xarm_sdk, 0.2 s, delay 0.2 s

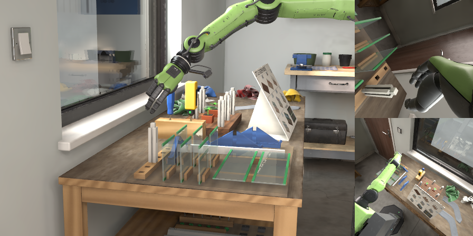R 334 -833 199, -6 -57 -82, 100 -10 0, 34, tips 15 22 125, 24 71 126, 6 71 125, -10 40 66. Base. Camera 1767 -528 451, -97 -16 -19, -16 99 0
arm.set_servo_cartesian([334.0, -833.4, 198.8, -179.7, 35.0, 84.5])
arm.set_gripper_position(303)
arm.move_thumb(14.9, 21.9, 124.5)
arm.move_index(23.7, 71.4, 125.5)
arm.move_middle(6.0, 70.8, 125.2)
arm.move_ring(-9.8, 40.0, 65.7)
base.move(0.0, 0.0, 0.0)

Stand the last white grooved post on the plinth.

arm.set_servo_cartesian([334.0, -832.2, 159.4, -179.7, 34.9, 84.5])
arm.set_gripper_position(308)
arm.move_thumb(14.9, 21.1, 124.5)
arm.move_index(23.7, 72.2, 125.6)
arm.move_middle(5.9, 70.7, 125.2)
arm.move_ring(-9.9, 40.0, 65.7)
